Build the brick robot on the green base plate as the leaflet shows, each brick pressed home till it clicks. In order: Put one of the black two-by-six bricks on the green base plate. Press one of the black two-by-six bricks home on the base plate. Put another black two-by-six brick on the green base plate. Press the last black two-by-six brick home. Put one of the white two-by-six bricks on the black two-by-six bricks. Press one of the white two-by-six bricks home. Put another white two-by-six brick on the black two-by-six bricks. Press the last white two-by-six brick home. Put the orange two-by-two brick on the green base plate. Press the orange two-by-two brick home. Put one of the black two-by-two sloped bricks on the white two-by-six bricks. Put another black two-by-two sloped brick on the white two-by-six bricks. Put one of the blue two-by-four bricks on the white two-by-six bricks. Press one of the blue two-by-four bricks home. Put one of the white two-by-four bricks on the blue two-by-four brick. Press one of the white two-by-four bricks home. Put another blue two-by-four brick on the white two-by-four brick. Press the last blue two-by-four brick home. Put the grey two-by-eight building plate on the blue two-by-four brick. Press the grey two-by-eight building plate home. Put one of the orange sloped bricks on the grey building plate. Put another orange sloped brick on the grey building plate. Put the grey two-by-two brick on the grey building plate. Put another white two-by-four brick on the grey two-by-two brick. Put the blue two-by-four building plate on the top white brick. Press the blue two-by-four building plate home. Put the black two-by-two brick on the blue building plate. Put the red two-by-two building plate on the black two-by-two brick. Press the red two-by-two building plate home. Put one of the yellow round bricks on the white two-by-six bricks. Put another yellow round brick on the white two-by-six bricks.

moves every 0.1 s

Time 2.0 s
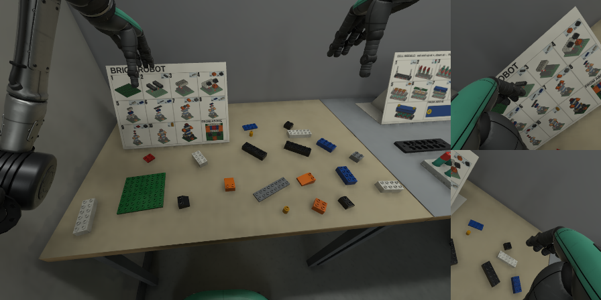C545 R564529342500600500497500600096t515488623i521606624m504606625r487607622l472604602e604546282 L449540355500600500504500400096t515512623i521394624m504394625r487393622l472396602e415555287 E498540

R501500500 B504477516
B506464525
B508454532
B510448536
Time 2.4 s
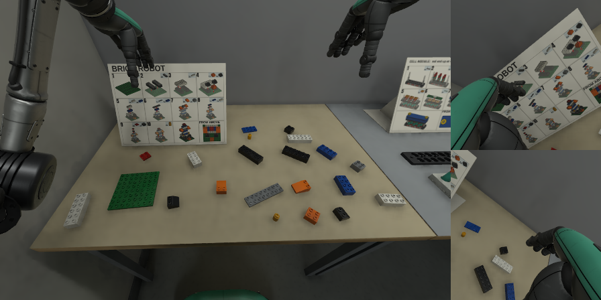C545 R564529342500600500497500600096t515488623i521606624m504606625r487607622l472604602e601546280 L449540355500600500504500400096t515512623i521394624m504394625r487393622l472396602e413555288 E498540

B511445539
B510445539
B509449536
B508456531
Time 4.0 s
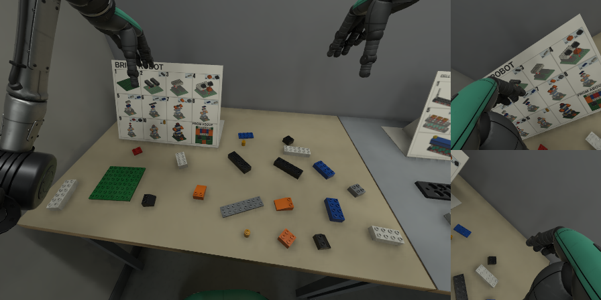C545 R564529342500600500497500600096t515488623i521606624m504606625r487607622l472604602e604546282 L449540355500600500504500400096t515512623i521394624m504394625r487393622l472396602e415555287 E498540

hold
Li499500500m500508500r500502501
Li497500500m500530494r500525500l501510505
Li495500500m501553474r501555484l504540505
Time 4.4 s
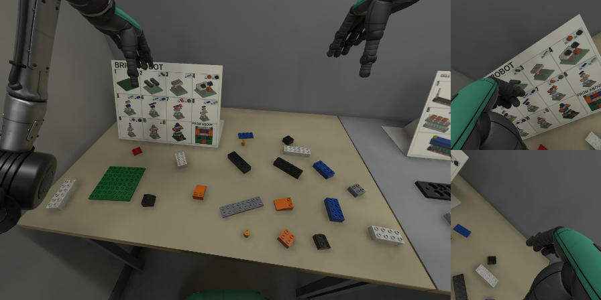C545 R564529342500600500497500600096t515488623i521606624m504606625r487607622l472604602e603546282 L449540355500600500504500400092t515512623i519394624m504415622r488409623l472402605e415555287 E498540

Li495500500m502551453r502559458l507562484
Lm502530457r502538446l506552457
Lr502513462l503525456
Ll500503473
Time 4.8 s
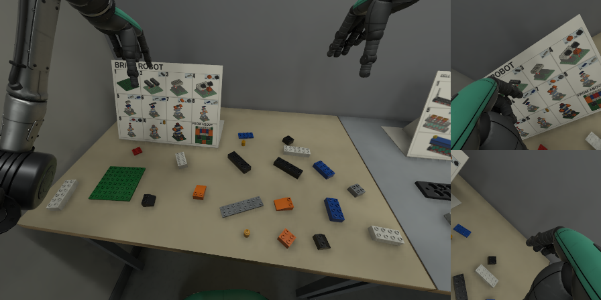C545 R564529342500600500497500600096t515488623i521606624m504606625r487607622l472604602e603546282 L449540355500600500504500400072t515512623i515395624m506456576r490460569l479462566e415555287 E498540

Lr500500496l500500493
Lm500500499l501500498
Ll501500498
Ll501500498
Ll500500499
L504501500500501500500t500496501i500510502l500499499
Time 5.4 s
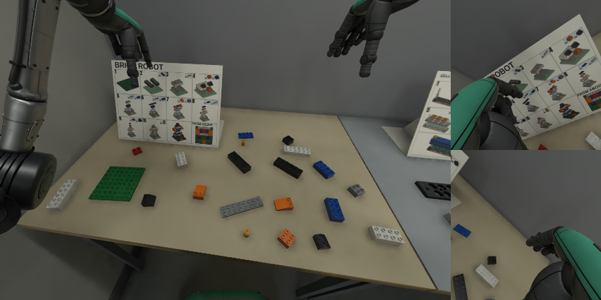C545 R564529342500600500497500600096t515488623i521606624m504606625r487607622l472604602e603546282 L449540355500600500504500400072t515512623i515395624m506456574r490460566l479462560e415555287 E498540

L513503499500505500500t500490502i500516502e498498500
L522508498500509500500t500489501i500516501e494497498
L527517498500511500500t500487500i500511500e493500496
L531525498500513499500t500490500i500511500e498509496
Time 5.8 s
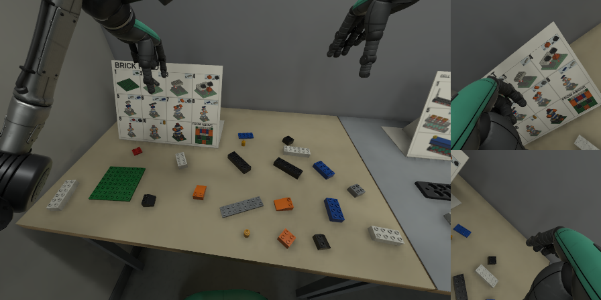C545 R564529342500600500497500600096t515488623i521606624m504606625r487607622l472604602e603546282 L459546355499600500490500400048t515498624i515414625m506456574r490460566l479461560e413555286 E498540

L534531498500514499500t500489500i500511500
L535534499500515499500t500488500i500504500
L535534499500515499500t500489500i500504500
L536535498500514500500t500496500i500507499r500500499
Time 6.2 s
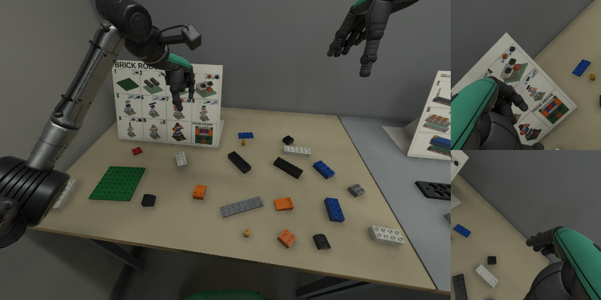C545 R564529342500600500497500600096t515488623i521606624m504606625r487607622l472604602e603546282 L474560354500600500468499405031t515485625i515422626m506456574r490460566l479461560e417562285 E498540

L535535498500514500500t500502500i500501500r500500499
L534535498500515499500t500498500i499500500r501500500
L534535498501515499500t500490499i501509499m500500499r500500499l500500499
L534535498501514499500t500499500i501500500m499500500r500500501l501500500
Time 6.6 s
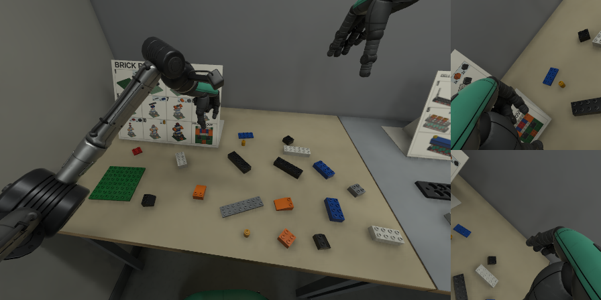C545 R564529342500600500497500600096t515488623i521606624m504606625r487607622l472604602e603546282 L489576354499600500448500415023t515480624i515429625m506456574r490460565l479461559e422569283 E498540

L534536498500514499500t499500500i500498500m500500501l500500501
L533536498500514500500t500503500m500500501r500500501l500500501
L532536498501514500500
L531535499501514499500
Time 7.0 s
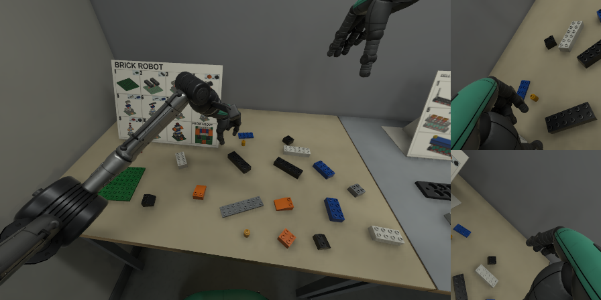C545 R564529342500600500497500600096t515488623i521606624m504606625r487607622l472604602e603546282 L502590353499600500433499426027t515483624i515424625m506456575r490460566l479461560e429574282 E498540

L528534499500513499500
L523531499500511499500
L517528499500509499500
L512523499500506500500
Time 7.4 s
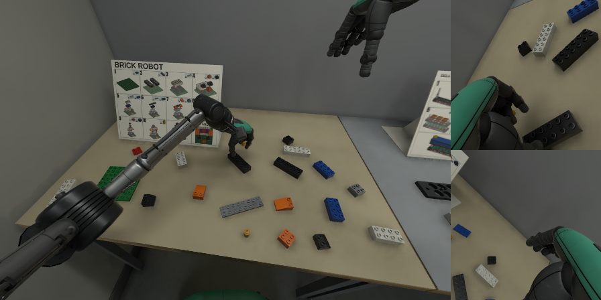C545 R564529342500600500497500600096t515488623i521606624m504606625r487607622l472604602e603546282 L513606353500600499420499440028t515483624i515424625m506456575r490460566l479461560e435577282 E498540

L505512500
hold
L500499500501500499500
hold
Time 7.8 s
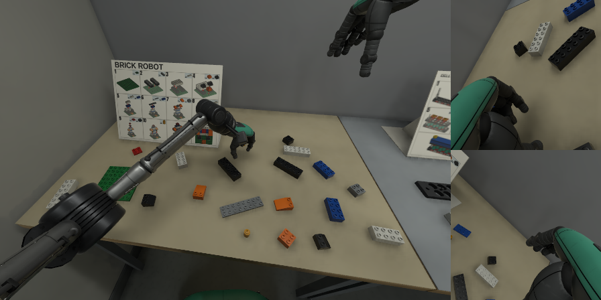C545 R564529342500600500497500600096t515488623i521606624m504606625r487607622l472604602e603546282 L514607353500600500419500441028t515483624i515424625m506456575r490460566l479461560e436578281 E498540

hold
L494495495
L489492490
L485494487500501500500
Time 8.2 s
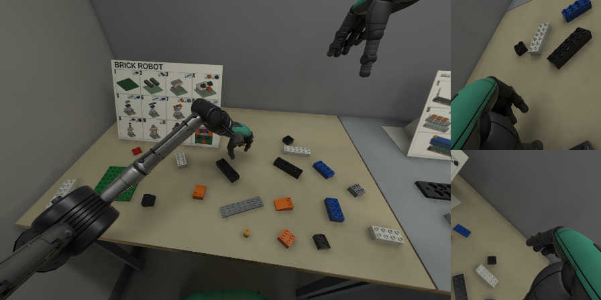C545 R564529342500600500497500600096t515488623i521606624m504606625r487607622l472604602e603546282 L511605350500600500419501441028t515483624i515424625m506456575r490460566l479461560e433579280 E498540

L483498485
L484503485
L487507488499501500500
L493506494
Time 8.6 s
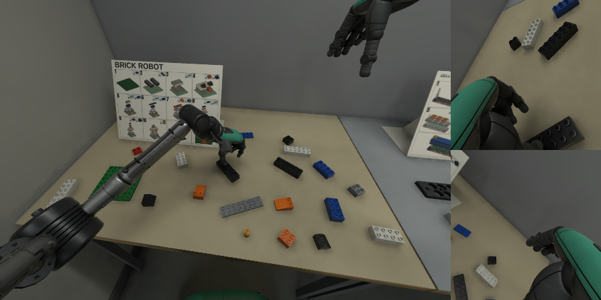C545 R564529342500600500497500600096t515488623i521606624m504606625r487607622l472604602e603546282 L505607345500600500419500442028t515483624i515424625m506456575r490460566l479461560e426582276 E498540

L498502498
hold
hold
L495505496500501501500
L490511492
